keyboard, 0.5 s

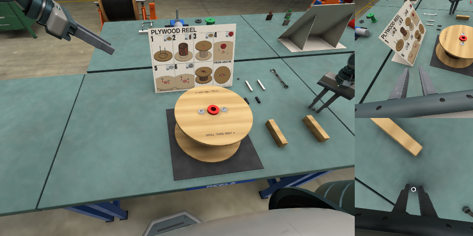R 664 575 507, 0 100 0, -61 0 79, 26. L -234 278 518, 56 74 36, 54 0 -84, 29. Base. Camera 1449, 0 79 61, 100 0 0

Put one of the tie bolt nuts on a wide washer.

R> d1 s1 x26
